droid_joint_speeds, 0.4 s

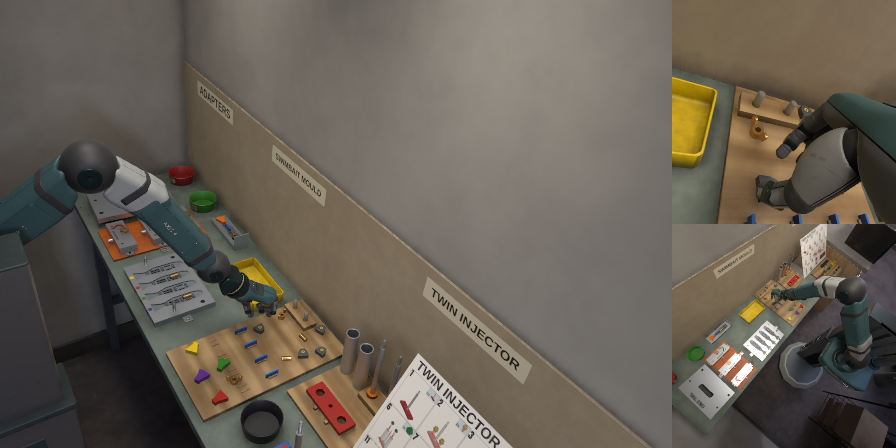R joints 103 44 104 -6 18, -53 -597 67, 17 -9 -98, -46 -89 0, 18, tips 15 24 125, 15 70 126, 7 44 74. Torso joints 628. Base. Camera -931 -78 1069, 63 -53 -57, -57 -81 12

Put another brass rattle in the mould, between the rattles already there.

[-0.01, 0.00, 0.00, 0.00, 0.00, 0.81, 0.000, 0.000, 0.000, 0.000, 0.000, 0.000, 0.000, 0.000, 0.000, 0.000, -0.249, 0.000, -0.001]
